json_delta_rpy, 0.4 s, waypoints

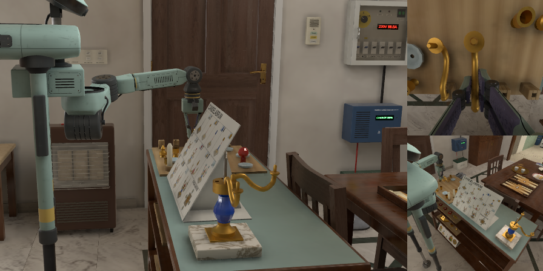R 684 388 79, 1 0 -100, -99 12 -1, 11. Base. Camera 139 -1622 515, 28 94 -21, 96 -28 2

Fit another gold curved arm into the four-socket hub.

{"arm": {"position": {"x": -46.3, "y": -115.4, "z": 66.7}, "rotation": {"roll": -0.2, "pitch": 0.2, "yaw": -7.8}, "grip": 0.00}, "base": {"forward": -0.3, "left": -0.1, "turn_left": 0.0}}
